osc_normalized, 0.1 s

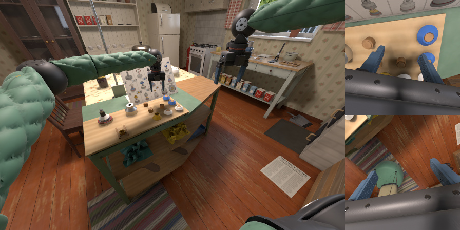R 602 -399 1054, 0 0 -100, 0 -100 0, 110. L 904 -89 899, -1 0 -100, 0 -100 0, 72. Camera 141 -22 1262, 77 -18 -62, -23 -97 0

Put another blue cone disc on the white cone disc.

[0.000, 0.000, 0.000, 0.000, 0.000, 0.000, -1.00, 0.055, -0.123, -0.054, 0.000, 0.000, 0.000, -0.31]
